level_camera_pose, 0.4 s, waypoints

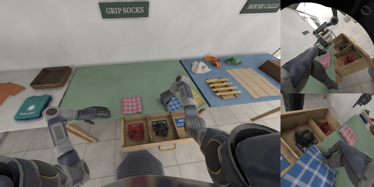R 212 667 410, 12 99 5, -91 14 -40, 0, tips 17 37 125, 23 51 126, 9 52 127, -13 47 122, -27 49 110. L -248 573 234, 41 91 10, -88 42 -22, 96, tips 15 18 120, 21 -108 123, 4 -112 122, -12 -113 118, -28 -110 98. Base. Camera 1491, 0 79 61, 100 0 0
R553667352512599505409514460000t500500500i500500500m500500500r500500500l500500500 L438643309541591510412542478096t500500500i500500500m500500500r500500500l500500500 B500500500

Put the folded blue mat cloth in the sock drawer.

R569631359492600497404491473000t502536482i496481491m496486493 L438643308i500496497
